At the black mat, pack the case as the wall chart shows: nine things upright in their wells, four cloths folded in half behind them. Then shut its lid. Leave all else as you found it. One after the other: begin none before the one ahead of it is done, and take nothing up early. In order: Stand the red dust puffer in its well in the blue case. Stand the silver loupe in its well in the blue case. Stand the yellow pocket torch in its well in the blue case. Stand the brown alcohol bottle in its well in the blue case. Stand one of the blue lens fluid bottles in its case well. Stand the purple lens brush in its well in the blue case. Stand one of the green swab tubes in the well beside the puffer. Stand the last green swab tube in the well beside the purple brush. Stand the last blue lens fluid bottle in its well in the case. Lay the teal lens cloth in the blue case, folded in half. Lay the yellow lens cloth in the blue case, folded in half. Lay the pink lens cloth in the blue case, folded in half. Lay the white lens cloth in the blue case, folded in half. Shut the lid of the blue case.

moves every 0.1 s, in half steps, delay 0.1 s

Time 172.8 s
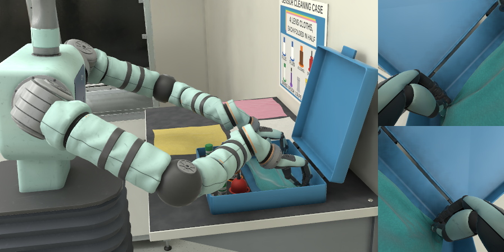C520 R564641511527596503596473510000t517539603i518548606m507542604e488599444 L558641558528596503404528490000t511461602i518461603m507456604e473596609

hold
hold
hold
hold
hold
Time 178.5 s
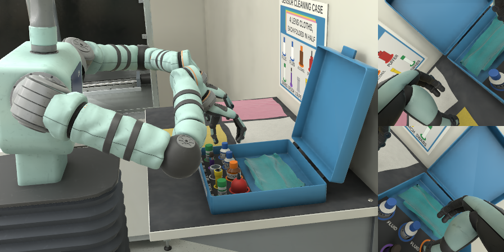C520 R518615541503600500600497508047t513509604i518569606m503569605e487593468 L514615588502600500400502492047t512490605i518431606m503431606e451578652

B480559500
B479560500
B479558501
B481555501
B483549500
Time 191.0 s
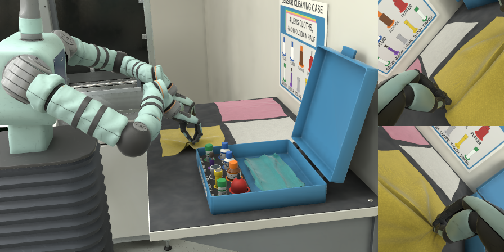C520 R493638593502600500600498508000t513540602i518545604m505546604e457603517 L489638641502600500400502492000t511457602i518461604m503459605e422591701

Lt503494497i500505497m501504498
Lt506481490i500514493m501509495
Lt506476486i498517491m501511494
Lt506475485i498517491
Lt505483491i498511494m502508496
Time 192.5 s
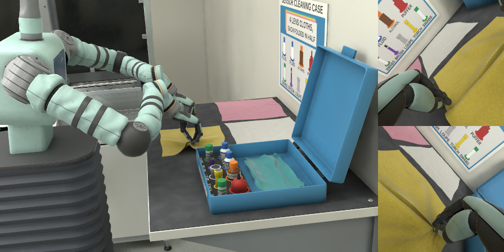C520 R493638593502600500600498508000t513540602i518545604m505546604e457603517 L489638641502600500400502492000t511455601i518463603m501459605e422591701

Lt504487493i499508496m502507496
Lt505479487i498514492m501511493
L499496498t506477485i498515491m501512493
L502496496t504489494i499506496m502505496
L506498494t503504502i500496501m501501499
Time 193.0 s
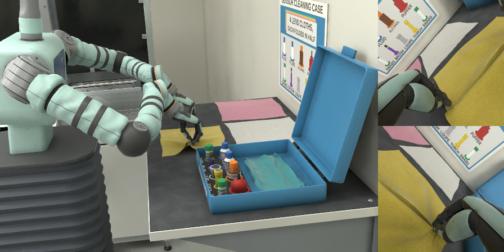C520 R493638593502600500600498508000t513540602i518545604m505546604e457603517 L489638641502600500400502492000t511453600i517465603m502459605e422591701

L508502493501500502500t501519504i501486503m500491501
L505504493t501525504i500479503m500489500
L503508494t502524504i501477503m500486500
L501512497t501528506i501478504
L499510498i501478506m500488502
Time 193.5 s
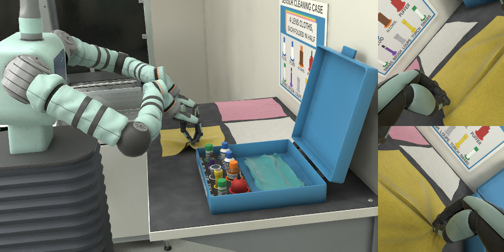C520 R493638593502600500600498508000t513540602i518545604m505546604e457603517 L491639640501600500400501492000t511454597i517463600m503453603e424592699

L499510498i501483504m501492501
L499510498i499495501
L499508498
L497506499
L497506499
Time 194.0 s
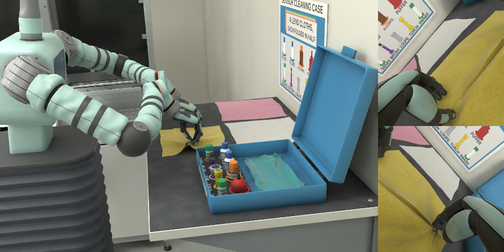C520 R493638593502600500600498508000t513540602i518545604m505546604e457603517 L492643640501600500400501492028t512481605i518440606m504440605e424594698

L497508499t501501500
Lt501499500i500502499
Lt501493499i500505499m500501500
Lt502487497i500510498m500503499
Lt503480495i500513497m500506499
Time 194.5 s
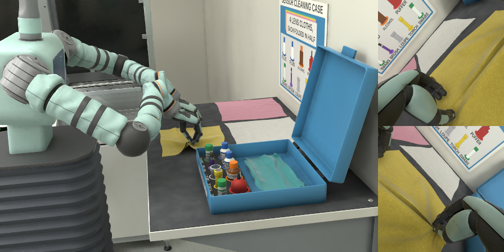C520 R493638593502600500600498508000t513540602i518545604m505546604e457603517 L491643639501600500400501492026t512480604i517443605m504440605e424594698

L500508500t504472490i500515494m500508497
Lt504471489i500513495m500508498
Lt503479491i499510496m500508498
Lt502488494
Lt502494498i499507498m500504500
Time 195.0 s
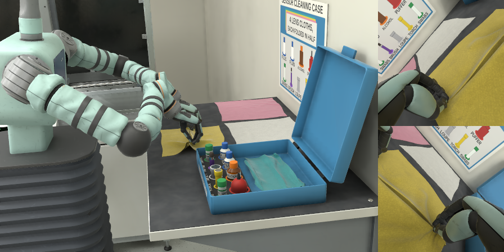C520 R493638593502600500600498508000t513540602i518545604m505546604e457603517 L492644639502600500400502492000t513457598i517455602m504449602e424595698

Lt502498500i500505499m500501501
Lt502503502i501503500
Lt502504503i501502501m500499502
Lt502504503
Lt502498500i500504499m500501500
Lt502496499
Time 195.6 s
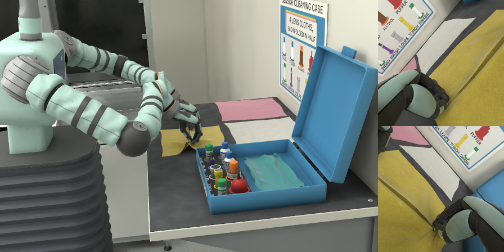C520 R493638593502600500600498508000t513540602i518545604m505546604e457603517 L492643640502600500400502492000t512462601i518455604m504452604e424594698

Lt503489495i499509496m500504499
Lt503486494i499511496m500505499
Lt505479488i499516492m500507497
Lt505479487i499517491m500508496
Lt505479487i499518490m500509496
Lt506481488
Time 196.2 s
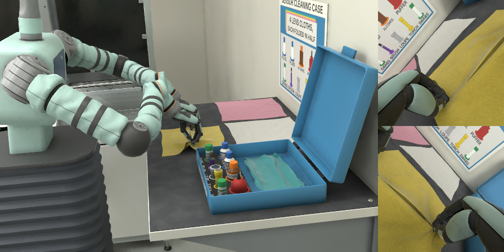C520 R493638593502600500600498508000t513540602i518545604m505546604e457603517 L492643639502600500400502492000t511457599i517457603m503453603e424594698

hold
Lt506481488i499517491m501507497
hold
L495502499t506481488
L495500499m501508497
L493494500t502508505i500493502m500499502
L492488498499500503500t502507505m500501502
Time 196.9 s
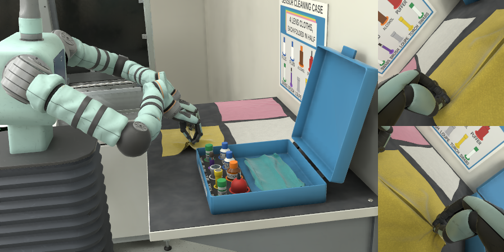C520 R493638593502600500600498508000t513540602i518545604m505546604e457603517 L492643640502600500400502492000t511456599i518459603m504455603e424594698

L492482498t502505504i500494502m499502501
L493478500t501502503i500498501m500504501
L493478500t501500501m500505500
L493480500m500506500
L496484500501500502500t500498499i499504499m500503498
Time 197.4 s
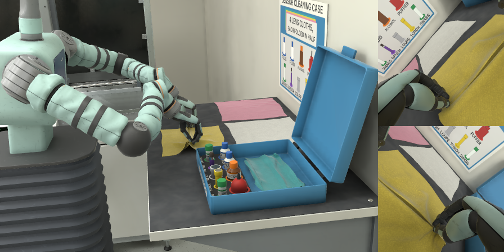C520 R493638593502600500600498508000t513540602i518545604m505546604e457603517 L490640640501600500400501492000t513461605i518451606m503456606e423592699

L497488499t500499499i499506499m500502498
Lt503476486i498521491m501509494
Lt505468479i498525487m501512492
Lt505471481i498522488m501511493
Lt505473482
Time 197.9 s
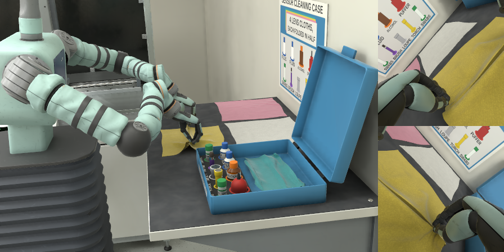C520 R493638593502600500600498508000t513540602i518545604m505546604e457603517 L490637640500600500400500492000t512457603i518456605m504459605e424591700

hold
L501496497t504480487i498514492m501507495
L503496498499500503500t503492496i499507497m500503498
L505498497t501511502i500495501m499493501
L506498494t500515502i499492501m498493501
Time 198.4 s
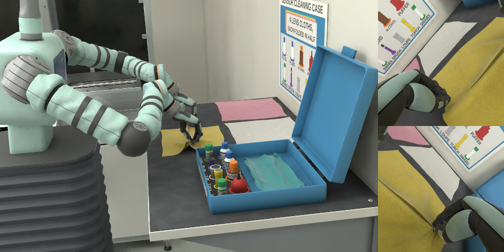C520 R493638593502600500600498508000t513540602i518545604m505546604e457603517 L490637640499600500400499492000t513457602i519456605m505459604e424591699

L504500495i499495500m499491501
L503500498t500516502i500491500m500490500
L502502499t500515501i500488500m500486500
L499506498t500517500i500483500m500485500
L498510497t500518500i499482500m500483501
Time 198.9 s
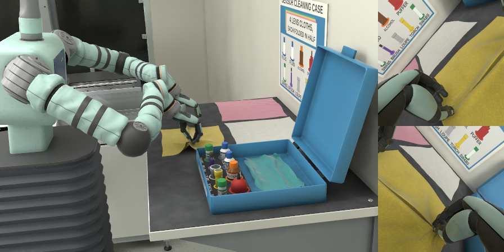C520 R493638593502600500600498508000t513540602i518545604m505546604e457603517 L492639639498600500400498492022t513478605i518443605m503443605e425591698

L499510498m500487500
L499510498t500508500
L497508499e502498499
L497504499e503498501
L499502498
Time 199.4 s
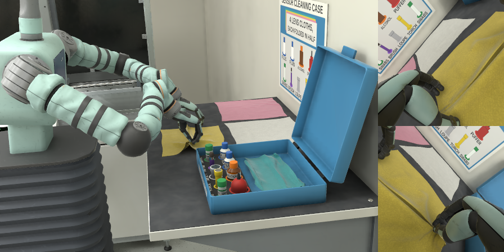C520 R493638593502600500600498508000t513540602i518545604m505546604e457603517 L492642639499600500400499492053t512493605i517428605m503428605e425593698

L498502497
L497500499
hold
Lt500498500i500502500m500501500
Lt500495500i500503500
L496498498t501489499i500507500m500504500
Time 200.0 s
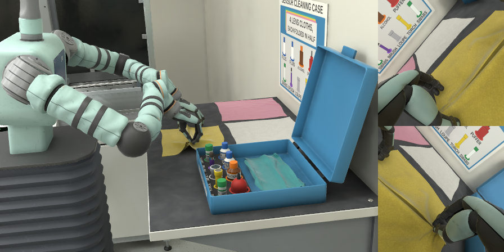C520 R493638593502600500600498508000t513540602i518545604m505546604e458603517 L492643639499600500400499492053t512493605i517428605m503427605e425593698

L494498497t501480497i500513499m500507499
L492498498t502474494i500518497m500511498
Lt501480495i500515497m500511498
L495498499t500492499i500508499m500508500
L495496499t500502502i500500501m500503501
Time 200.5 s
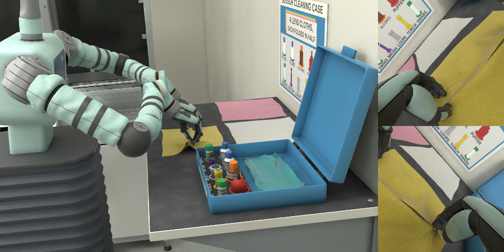C520 R493638593502600500600498508000t513540602i518545604m505546604e458604517 L491643639499600500400499492014t514468600i517446603m503437603e425593698

L495496499t499509504i500495502
Lt499516503i500490502m500496501
L495496499t499511502i500495501m500500501
L494496497t499509501i500494501m500498501
L495498499t500503501i500497501m500501501
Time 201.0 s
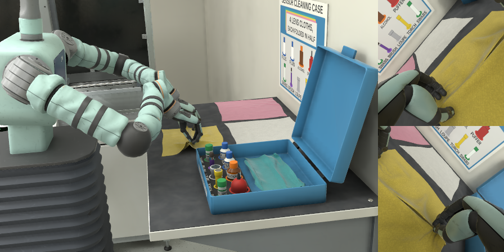C520 R493638593502600500600498508000t513540602i518545604m505546604e458603517 L490643639499600500400499492026t513479604i517441605m503439605e424593699

L495498499i500499500
L495498499t500498500
L495500499t500497500i500502500
L494500497t501491498i500505499m500503499
Lt500499500i500502500m500501499
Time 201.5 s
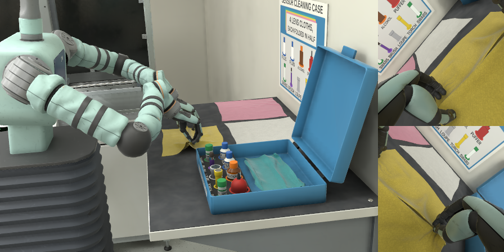C520 R493638593502600500600498508000t513540602i518545604m505546604e458603517 L489643639499600500400499492029t513481604i517440605m503437606e424593699

L495500499t500495499i500503499m500504499
Lt499503501i500498501m500501500
L497498499t499500500i500499500m500501500
Lt500503501i500499501m500503501
L497498499499500498500m500504500
L497498499500500496500t500502500
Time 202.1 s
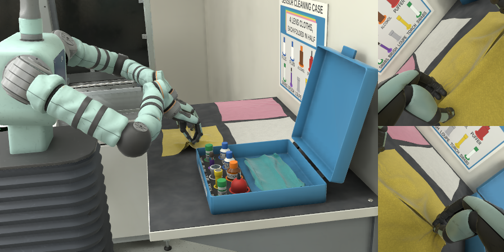C520 R493638593502600500600498508000t513540602i518545604m505546604e458603517 L488643639499600500400499492025t513478604i517442605m503438605e424593699

L497500499500500496500m500504500
L497500499500500496500t500499500i500501500m500503500
L499498498500500496500t500500501m500501500
L501498497501500497500t500496499i500504499m500501499
L502500499501500497500t501489497i500509498m500503499
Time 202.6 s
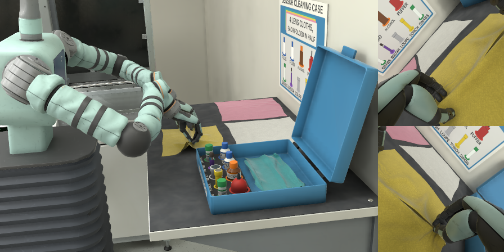C520 R493638593502600500600498508000t513540602i518545604m505546604e458603517 L488643639503600499400503492023t513479605i517442606m503443605e422594699

L502500499501500497500t502483495i500511497m500505498
L502500499501500497500t500501500i500500501m500502500
L501496497501500497500t500499500i500501500m500501500
L501496497501500497500t501489496i500507497m500504499
L501496497501500497500t503475489i499517493m501509497
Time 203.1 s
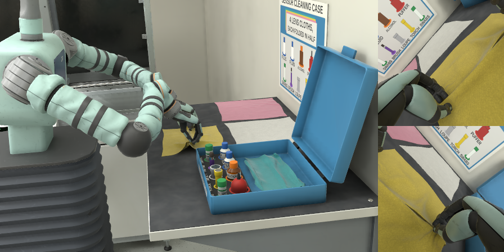C520 R493638593502600500600498508000t513540602i518545604m505546604e458603517 L489643639505600500400505492011t513471603i517449605m503446604e422595699

L499496498501500497500t503474487i499517492m501510496
L499496498501500497500m500508497
L501498497501500497500t503479489i499517493
L501498497501500497500m500506498
L501496497501500497500t503482491
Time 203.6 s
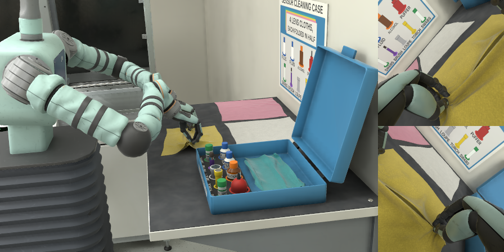C520 R493638593502600500600498508000t513540602i518545604m505546604e458603517 L490643638507600501401507492000t514461600i521454603m503454602e422595699

Lm501506498
L501498497501500497500i494514493
L502498499500500496500t502483492i494514494m500506498
Lt501485493i494513495
L497498499t501486494i493510496
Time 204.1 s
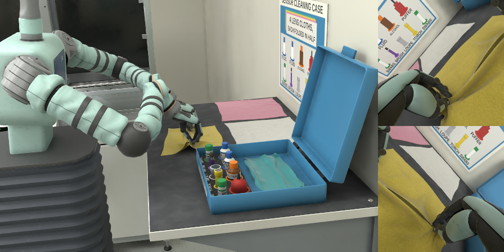C520 R493638593502600500600498508000t513540602i518545604m505546604e458603517 L491643638510600501401510492000t514460601i524456604m504454603e422596699

Lt501489495i493508496m500505498
Lt502492497i496508497m500505499
Lt502496498i498507497m501504499
Lt503496499
Lt503498500i499506498m501504499
Lt503499501i499504499m500503499
Lt503500501
Lt503501501i499504499
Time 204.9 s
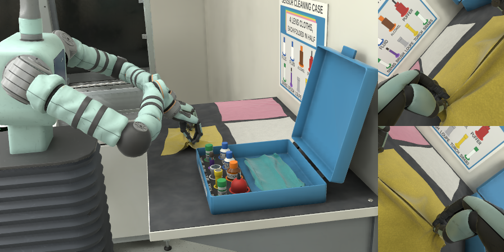C520 R493638593502600500600498508000t513540602i518545604m505546604e458603518 L490643638510599501401510492000t511461602i518455605m503452606e422596699

Lt503502501i499503499
Lt502503501
Li499502499m500502499
Lt502502501
hold
Lt502501501i500501500
Lt502501501
L499496498
R499494498 L499492498
R499490498 L497486499499500503500
R497488499 L497482499
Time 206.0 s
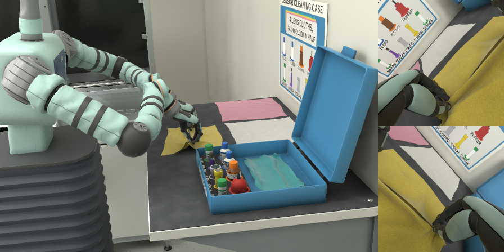C520 R493637593502600500600498508000t513540602i518545604m505546604e458603517 L490642638510600500401510492000t512466604i518455605m503454605e422596699

R497486499 L497480499501500502500
R497486499 L497478499501500502500
R499486498 L497476499499500503500
R499486498 L497476499499500503500
R497488499 L497478499500500504500
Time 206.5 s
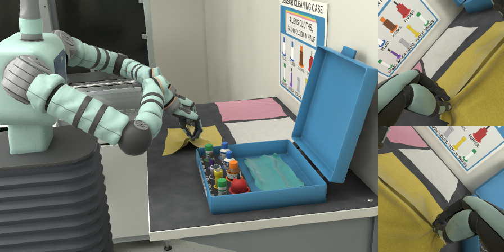C520 R493634593502600500600497508000t513540602i518545604m505546604e458603518 L490637638507600500401507492000t512467604i518455605m503454605e423593700

R496488498 L497478499
R498486497 L499478498501500502500
R499486498 L497478499499500503500
R497488499 L497480499499500503500
R497490499 L497484499
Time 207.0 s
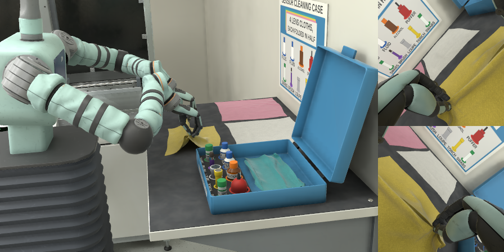C520 R493631593502600500600498508000t513540602i518545604m505546604e459602518 L490632639504600500400504492000t512467604i518455605m503454605e424590700

R497492499 L499488498501500502500
hold
R499496498
R499496498 L497496499
hold
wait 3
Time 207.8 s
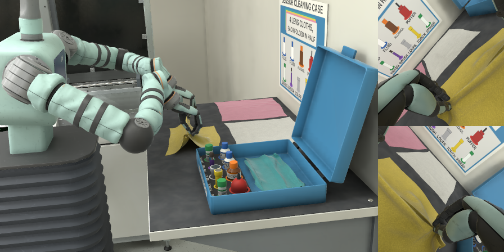C520 R493630593502600500600498508000t513540602i518545604m505546604e459601518 L490630639503600500400503492000t512467605i518455605m503454605e425588700

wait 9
L498498497
R499500498 L499502498
R499504498 L499506498
R499506498 L499508498501500497500
R499508498 L499512498
R500508500 L499514498499500498500
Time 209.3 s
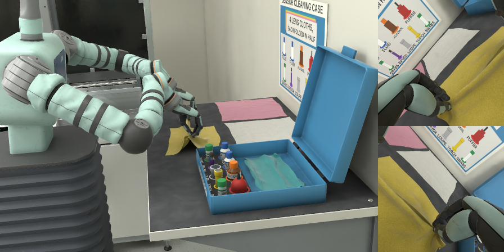C520 R493632593502600500600498508000t513540602i518545604m505546604e459602518 L490632639504600501400504492000t512467605i518455605m503454605e425590700

R502510499 L502514499499500498500
R503510498 L504514500501500497500
R503508498 L506512499
R504506500 L509510499
R506506499 L510510501
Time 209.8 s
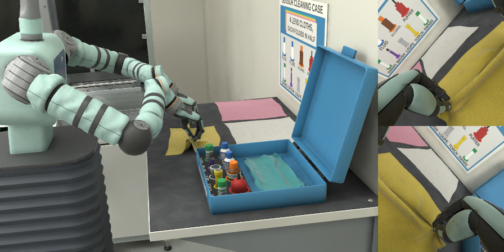C520 R495635594502600500600498508000t513540602i518545604m505546604e458603518 L492637639505600501400505492000t512467605i518455605m503454605e424592699

R507506500 L512508500
R509504499 L512508500
R509504499 L511508498
R508504498 L509508499
R504502500 L507506500
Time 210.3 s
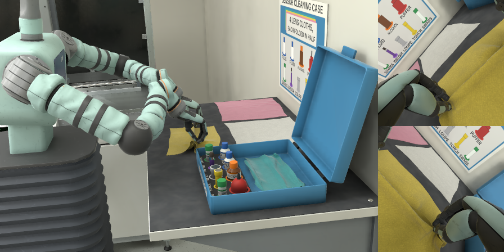C520 R498638594502600500600498508000t513540602i518545604m505546604e458603518 L495640639505600500400505492000t512467605i518455605m503454605e425594697

R503500501 L504502500
R502500499 L503500498
hold
hold
L497496499
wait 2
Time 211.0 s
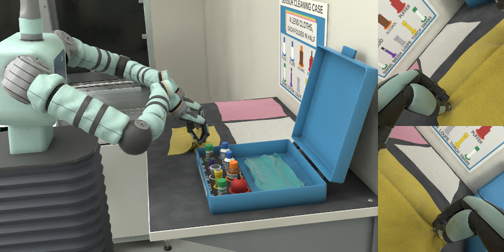C520 R499638594502600500600498508000t513540602i518545604m505546604e458603519 L497642639505600501400505492000t512467605i518455605m503454605e425595697

Lt500501500i500499500m500499500
Lt500504500i500496500m500497500
Lt500505500i500494500m500495501
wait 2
Lt501502500i500498500m500498500
L499494498t501507500i500494500m500494500
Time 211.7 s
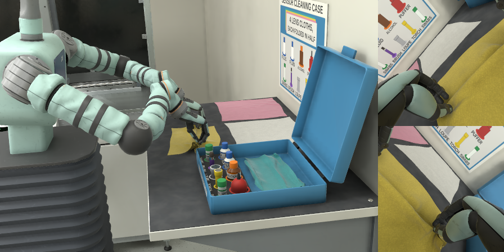C520 R499638594502600500600498508000t513540602i518545604m505546604e458603519 L497642639505600501400505492009t512471605i518450605m503450606e425595697

L499492498t500502500i500498500m500498500
L497488499t500507500i500494500m500494500
L497484499i500495500e504488502
L495482499e504486502
L492480498i500498500
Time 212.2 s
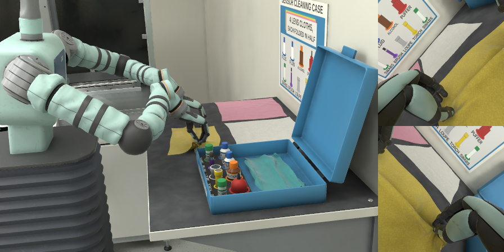C520 R499638594502600500600498508000t513540602i518545604m505546604e458602519 L497640639505600501400505492021t513478605i518444605m503444605e426593697

L484482496
L475486496
L466492494
L460496495
L458502495
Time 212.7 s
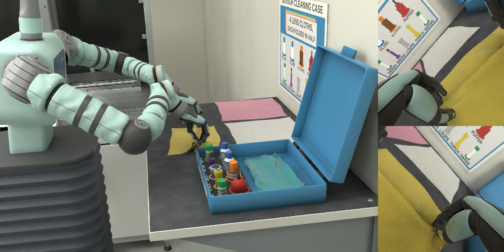C520 R499638594502600500600498508000t513540602i518545604m505546604e458602519 L491636639506600500400506492025t513480604i518441605m503442605e424592699

L462504494
R499496498 L476502495
hold
L499498498
hold
